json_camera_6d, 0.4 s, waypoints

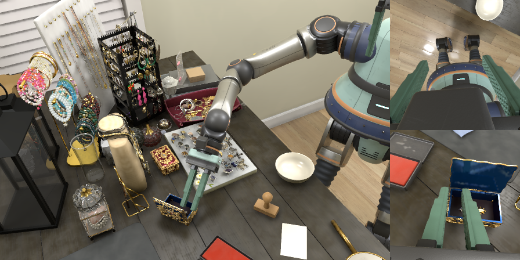R -15 190 882, -32 93 -16, -89 -25 37, 19. L 413 -156 718, 7 75 65, -79 -36 50, 80. Camera 775, -7 -75 -65
{"right": {"position": [-0.015, 0.190, 0.882], "rotation": [-0.311, -0.261, -0.914, -0.894, -0.246, 0.374], "gripper": 0.019}, "left": {"position": [0.413, -0.156, 0.718], "rotation": [-0.607, 0.554, -0.570, -0.792, -0.356, 0.497], "gripper": 0.080}}

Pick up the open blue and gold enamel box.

{"right": {"position": [-0.009, 0.200, 0.890], "rotation": [-0.327, -0.266, -0.907, -0.879, -0.267, 0.395], "gripper": 0.019}, "left": {"position": [0.413, -0.156, 0.718], "rotation": [-0.607, 0.554, -0.570, -0.791, -0.356, 0.497], "gripper": 0.080}}
